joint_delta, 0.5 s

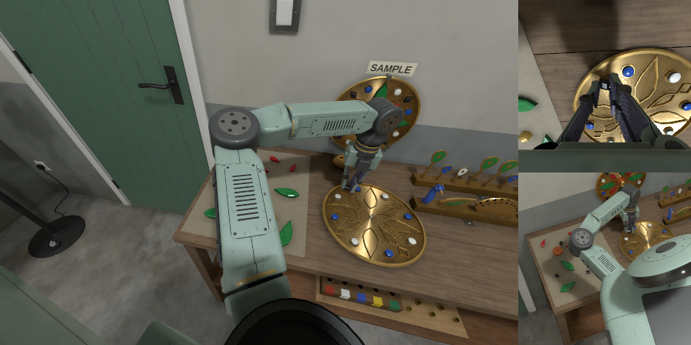R joints -43 105 91 96 75 87 -62, 748 -58 827, 0 0 -100, 15 -99 0, 15. Torso joints 572. Base. Camera 231 33 1305, 65 29 -70, 41 -91 0

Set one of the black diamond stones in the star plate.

R501494507503507493498494 B500500500
